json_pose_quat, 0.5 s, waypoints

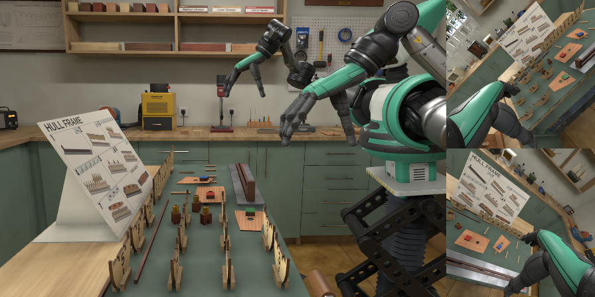R 524 37 319, 0 0 -100, 100 0 0, 96, tips 15 -12 123, 21 106 124, 4 106 125, -13 107 122, -28 104 102. L 355 480 244, 0 0 -100, -100 0 0, 96, tips 15 12 123, 21 -106 124, 4 -106 125, -13 -107 122, -28 -104 102. Base. Camera 451 1050 335, 14 -97 -19, -99 -14 1
{"right": {"position": [0.524, 0.037, 0.319], "rotation": [0.001, -0.707, -0.707, 0.000], "gripper": 0.096, "thumb": [0.015, -0.012, 0.123], "index": [0.021, 0.106, 0.124], "middle": [0.004, 0.106, 0.125], "ring": [-0.013, 0.107, 0.122], "little": [-0.028, 0.104, 0.102]}, "left": {"position": [0.355, 0.480, 0.244], "rotation": [0.000, 0.707, -0.707, 0.000], "gripper": 0.096, "thumb": [0.015, 0.012, 0.123], "index": [0.021, -0.106, 0.124], "middle": [0.004, -0.106, 0.125], "ring": [-0.013, -0.107, 0.122], "little": [-0.028, -0.104, 0.102]}, "base": [0.000, 0.000, 0.000]}

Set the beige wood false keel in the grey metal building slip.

{"right": {"position": [0.524, 0.036, 0.319]}, "left": {"position": [0.355, 0.479, 0.245]}, "base": [0.065, 0.049, 0.058]}
